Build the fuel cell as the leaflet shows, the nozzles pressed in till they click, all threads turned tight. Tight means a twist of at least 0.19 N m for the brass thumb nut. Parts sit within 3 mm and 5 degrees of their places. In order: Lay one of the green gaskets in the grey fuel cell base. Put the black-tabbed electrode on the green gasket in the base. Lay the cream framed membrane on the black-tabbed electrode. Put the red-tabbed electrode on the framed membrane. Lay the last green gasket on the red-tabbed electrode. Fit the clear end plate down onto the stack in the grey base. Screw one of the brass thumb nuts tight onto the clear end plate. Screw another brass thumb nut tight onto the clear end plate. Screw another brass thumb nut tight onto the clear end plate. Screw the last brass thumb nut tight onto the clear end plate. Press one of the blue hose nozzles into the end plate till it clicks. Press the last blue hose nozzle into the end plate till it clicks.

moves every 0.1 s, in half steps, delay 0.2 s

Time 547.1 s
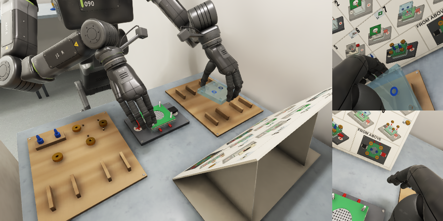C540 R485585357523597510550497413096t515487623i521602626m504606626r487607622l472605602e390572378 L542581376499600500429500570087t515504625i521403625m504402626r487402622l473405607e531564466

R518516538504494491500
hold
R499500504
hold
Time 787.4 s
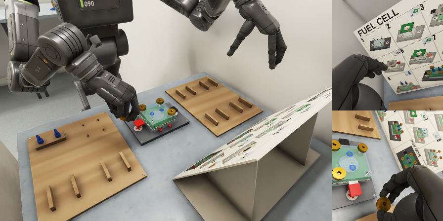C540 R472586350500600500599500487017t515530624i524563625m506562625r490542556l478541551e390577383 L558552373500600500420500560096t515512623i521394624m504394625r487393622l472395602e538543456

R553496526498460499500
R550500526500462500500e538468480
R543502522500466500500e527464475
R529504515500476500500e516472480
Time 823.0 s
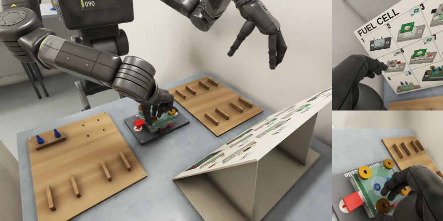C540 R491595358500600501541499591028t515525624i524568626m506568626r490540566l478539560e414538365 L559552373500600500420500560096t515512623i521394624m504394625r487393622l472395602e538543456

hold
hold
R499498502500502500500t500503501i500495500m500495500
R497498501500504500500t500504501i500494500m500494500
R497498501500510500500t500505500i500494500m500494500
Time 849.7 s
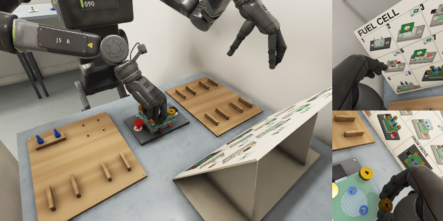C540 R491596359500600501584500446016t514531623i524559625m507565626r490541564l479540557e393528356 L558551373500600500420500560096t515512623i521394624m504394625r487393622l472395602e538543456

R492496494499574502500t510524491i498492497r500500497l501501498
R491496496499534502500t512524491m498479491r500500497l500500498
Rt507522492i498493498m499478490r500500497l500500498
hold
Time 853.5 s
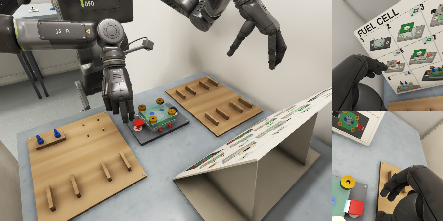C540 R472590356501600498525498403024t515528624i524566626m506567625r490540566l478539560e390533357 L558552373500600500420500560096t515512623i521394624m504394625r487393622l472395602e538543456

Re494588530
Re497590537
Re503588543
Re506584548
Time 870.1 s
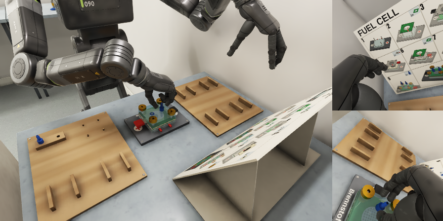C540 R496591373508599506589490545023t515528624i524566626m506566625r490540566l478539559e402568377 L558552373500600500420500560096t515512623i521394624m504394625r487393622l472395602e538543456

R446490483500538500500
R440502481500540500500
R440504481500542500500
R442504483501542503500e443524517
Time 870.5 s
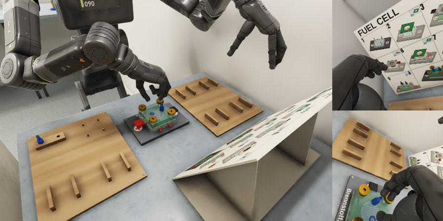C540 R488585370509600504596490525024t515527624i524566626m506567625r490540566l478539559e390570376 L558552373500600500420500560096t515512623i521394624m504394625r487393622l472395602e538543456

R443504481501542503500
R445504482499540502500
R442506483500542500500
R444504484500542500500
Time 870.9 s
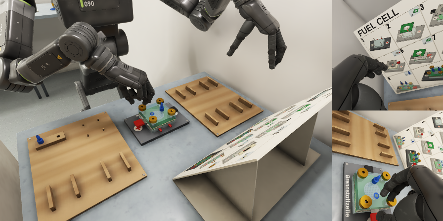C540 R478586366509600502600491500024t515527624i524566626m506567625r490540566l478539559e381574379 L558552373500600500420500560096t515512623i521394624m504394625r487393622l472395602e538543456

R442504483500542500500
R445504482499540502500
R442506483499540502500
R445504482499542502500
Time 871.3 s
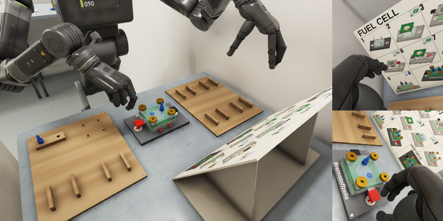C540 R466587362510600499595491471024t515527624i524566626m506567625r490540566l478539559e371577383 L558551373500600500420500560096t515512623i521394624m504394625r487393622l472395602e538543456

R445504482499542502500
R445504482501542503500
R444504484502540501500
R444504484500542500500
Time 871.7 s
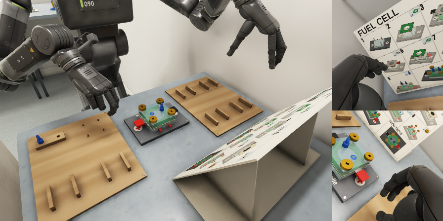C540 R455588358508600496583491445024t515527624i524566626m506567625r490540566l478539559e363578387 L558552373500600500420500560096t515512623i521394624m504394625r487393622l472395602e538543456

R442504483499542502500
R445504482499542502500
R445504482499542502500
R445504482499542502500
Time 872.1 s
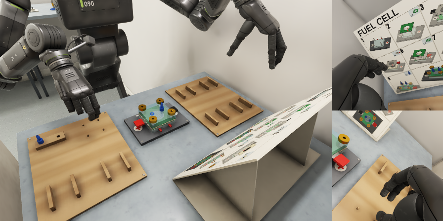C540 R443589354506600494563492423024t515527624i524566626m506567625r490540566l478539559e357580392 L558551373500600500420500560096t515512623i521394624m504394625r487393622l472395602e538543456

R445504482499540502500
R445504482500540500500
R444506484502542501500
R442506483501542503500
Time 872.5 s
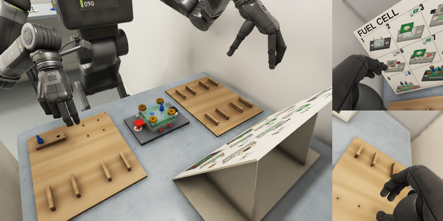C540 R432590350504600492539491408024t515527624i524566626m506567625r490540566l478539559e354581396 L558552373500600500420500560096t515512623i521394624m504394625r487393622l472395602e538543456

R445508482499542502500
R445510482499542502500
R446512483500542500500
R448512484499538502500
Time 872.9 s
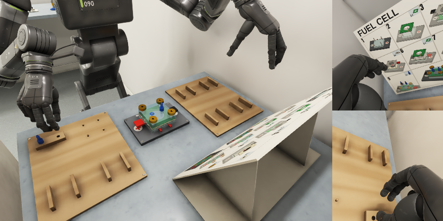C540 R421592346501600492511492401024t515527624i524566626m506567625r490540566l478539559e352583399 L558552373500600500420500560096t515512623i521394624m504394625r487393622l472395602e538543456

R454512486499534502500
R470506492499522502500
hold
R499498502
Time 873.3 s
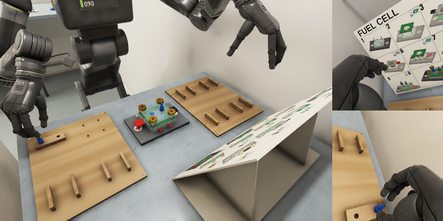C540 R411595343499600491484491402024t515527624i524566626m506567625r490540566l478539559e351584403 L558551373500600500420500560096t515512623i521394624m504394625r487393622l472395602e538543456

hold
hold
hold
hold
R502498504
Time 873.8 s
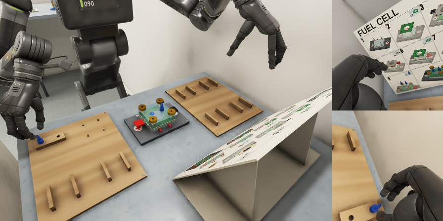C540 R409595342498600491480491402024t515527624i524566626m506567625r490540566l478539559e352584403 L558552373500600500420500560096t515512623i521394624m504394625r487393622l472395602e538543456

hold
hold
hold
R501516503501500498500
R501532503
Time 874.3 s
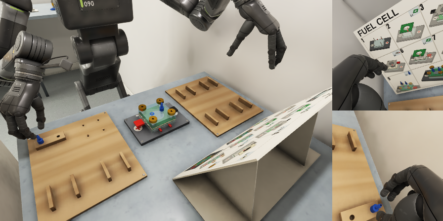C540 R409595342498600491481491402024t515527624i524566626m506567625r490540566l478539559e352585403 L558552373500600500420500560096t515512623i521394624m504394625r487393622l472395602e538543456

R501540503
R499534502
R497520501
hold
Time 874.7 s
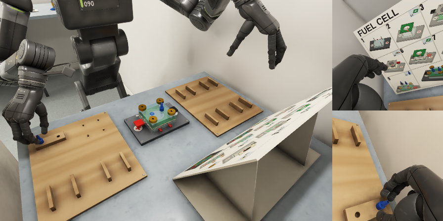C540 R410601342499600492480492402024t515527624i524566626m506567625r490540566l478539559e351585406 L558552373500600500420500560096t515512623i521394624m504394625r487393622l472395602e538543456

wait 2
Rt500502500i500497500m500497500
Rt500504500i500494500m500495500
Rt500504500m500495500
Rt500504500i500494500m500495500
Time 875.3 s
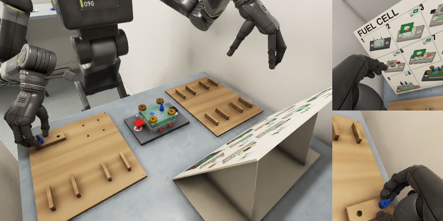C540 R409603342499600492480492402023t515528624i524566626m506566625r490540566l478539559e350586407 L558552373500600500420500560096t515512623i521394624m504394625r487393622l472395602e538543456

Rt500503500i500494500m500495500
Rt500503501i500494500m500495500
Rt500503501i500498500m500495500
Rt500505500i500500499m500500499
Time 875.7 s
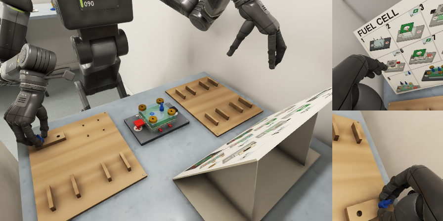C540 R409603342499600492480492402010t515533624i524558626m506559626r490540566l478539559e350586407 L558552373500600500420500560096t515512623i521394624m504394625r487393622l472395602e538543456

Rt501507497i499494498m500496498
R501500503t501513495i498490497m500493496r500500497l501501498
Rt501513495m500492497
Rt501514496i498491497m499492497r500500497l501501497
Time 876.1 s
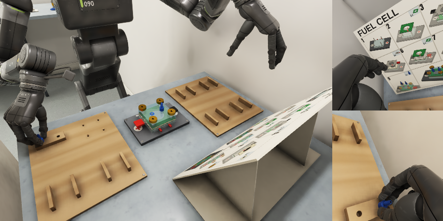C540 R409603342499600492480492402008t515535625i524557626m506558626r490540566l478539559e350586407 L558552373500600500420500560096t515512623i521394624m504394625r487393622l472395602e538543456

Rr500500497
Rt502514495l500500498
Rt502515494i498491496m500492496r500500497l500500498
Rl500500498
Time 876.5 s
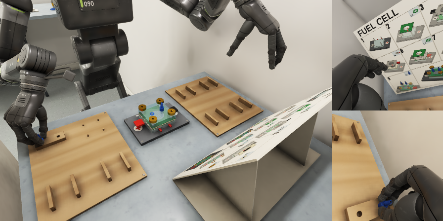C540 R409603342499600492480492402006t515535624i524555626m506557625r490540562l479540556e350586407 L558552373500600500420500560096t515512623i521394624m504394625r487393622l472395602e538543456

R501496503t502515495r500501497l500501498
R501494503t502517494i497490497m499491496l500501498e497496493
R501488503t502515495i497491497m499492496r500501498l500501498
R501484503t502517494i497490496m500491496r500501498l500501498
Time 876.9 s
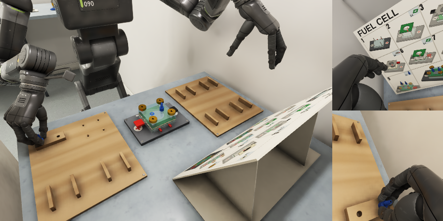C540 R409603342499600492480492402005t515535624i525555625m506557625r490541559l478540554e350586407 L558552373500600500420500560096t515512623i521394624m504394625r487393622l472395602e538543456

R499472504500498500500t502518494i497489496
R499456504500496500500r500501499
R505434503500488500500r500501499
R516416506500480500500
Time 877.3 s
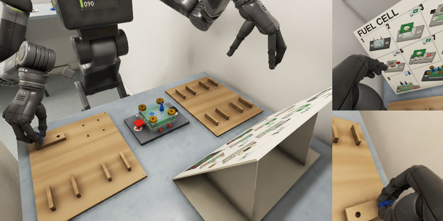C540 R410601342499600492481492402006t515535624i524555626m506556625r490542557l478542551e350585405 L558552373500600500420500560096t515512623i521394624m504394625r487393622l472395602e538543456

R539422514500472500500
R573448525500468500500t502519492
R597478534500464500500e555500469
R608492537500464500500e558504474
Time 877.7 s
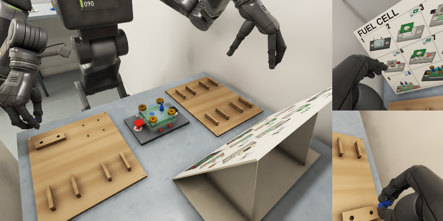C540 R413586343500600492493492401006t515535624i523555626m507556625r490543556l478542551e353582398 L558551373500600500420500560096t515512623i521394624m504394625r487393622l472395602e538543456

R608498537500464500500t502519493m499490495
R607498538499464497500
R607498538499462497500
R607498538501462498500
